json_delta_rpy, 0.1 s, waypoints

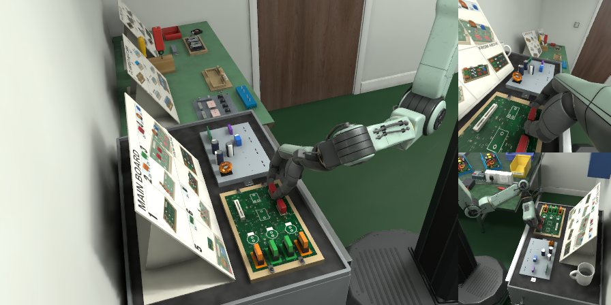R 556 203 21, 46 8 -88, 20 -98 2, 16, tips 20 33 148, 21 81 150, 8 54 76, -14 51 67. Camera 639 934 710, 2 -79 -61, -100 3 -8

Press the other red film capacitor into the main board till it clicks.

{"arm": {"position": {"x": 0.9, "y": -0.8, "z": 0.4}, "rotation": {"roll": 0.1, "pitch": -0.1, "yaw": 0.7}, "grip": 0.13, "thumb": {"thumb_x": 0.0, "thumb_y": 0.8, "thumb_z": -0.2}, "index": {"index_x": 0.0, "index_y": -1.0, "index_z": -0.2}, "middle": {"middle_x": 0.0, "middle_y": -0.8, "middle_z": 0.7}, "ring": {"ring_x": 0.0, "ring_y": -0.8, "ring_z": 0.5}}}
